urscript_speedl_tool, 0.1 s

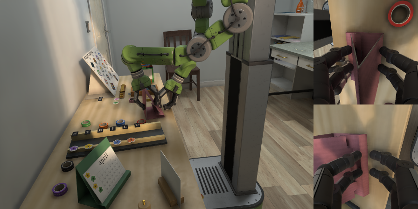R 0 481 1088, -53 85 -7, 84 53 12, 13, tips 19 -14 146, 18 15 146, -18 14 146, -18 -14 146. L -68 436 1016, 25 97 4, -96 25 -14, 46, tips 18 31 146, 18 -31 146, -18 -31 147, -18 31 147. Base. Camera 503, -3 40 92, 100 7 0

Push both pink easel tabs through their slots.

speedl(in_tool([-0.001, -0.006, -0.002, 0.04, -0.07, -0.11]), a=5) # right
rq_move(229) # right
set_thumb([0.000, 0.000, 0.000]) # right
set_index([0.000, 0.000, 0.000]) # right
set_middle([0.000, 0.000, 0.000]) # right
set_ring([0.000, 0.000, 0.000]) # right
speedl(in_tool([0.009, 0.020, -0.020, 0.24, -0.09, -0.12]), a=5) # left
rq_move(166) # left
set_thumb([0.000, 0.000, 0.000]) # left
set_index([0.000, 0.000, 0.000]) # left
set_middle([0.000, 0.000, 0.000]) # left
set_ring([0.000, 0.000, 0.000]) # left
set_base([0.000, 0.000, 0.00])
